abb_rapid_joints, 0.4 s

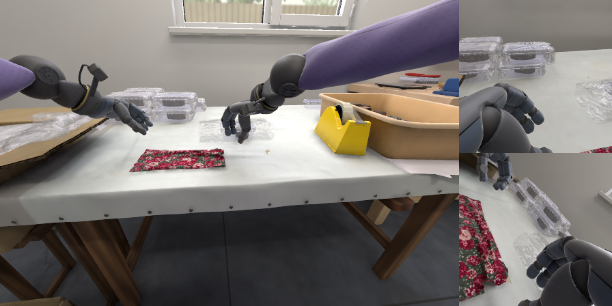R joints 95 23 -105 76 51 -30 49, 688 -67 819, 21 9 -97, 84 50 23, 27, tips 16 19 105, 26 62 106, 7 62 106. L joints 75 33 -66 65 74 -39 44, 723 181 837, 5 -62 -78, -99 -11 3, 30, tips 16 -18 105, 26 -63 106, 7 -63 106. Torso joints 246. Head -6 27. Camera 263 -9 988, 88 -9 -47, -10 -100 0
T_ROB_R: MoveAbsJ [95.1,22.9,-105.0,75.6,50.6,-30.3,48.8], vmax, fine, tool0;
T_ROB_R: g_MoveTo 27.4;
T_ROB_R: Set_thumb [16.5,18.5,105.2];
T_ROB_R: Set_index [26.3,61.5,106.0];
T_ROB_R: Set_middle [7.2,61.5,106.0];
T_ROB_L: MoveAbsJ [74.7,32.9,-65.8,64.8,74.5,-39.4,44.1], vmax, fine, tool0;
T_ROB_L: g_MoveTo 30.1;
T_ROB_L: Set_thumb [16.2,-17.6,105.5];
T_ROB_L: Set_index [26.3,-63.3,106.2];
T_ROB_L: Set_middle [7.2,-63.3,106.2];
Set_torso [245.7];
Set_head [-5.6,27.5];

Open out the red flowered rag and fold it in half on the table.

T_ROB_R: MoveAbsJ [92.4,16.1,-99.7,74.5,44.2,-46.3,66.7], vmax, fine, tool0;
T_ROB_R: g_MoveTo 27.9;
T_ROB_R: Set_thumb [16.3,18.2,105.2];
T_ROB_R: Set_index [26.3,61.7,106.1];
T_ROB_R: Set_middle [7.2,61.5,106.1];
T_ROB_L: g_MoveTo 30.3;
T_ROB_L: Set_thumb [16.4,-18.1,105.5];
T_ROB_L: Set_index [26.3,-62.9,106.2];
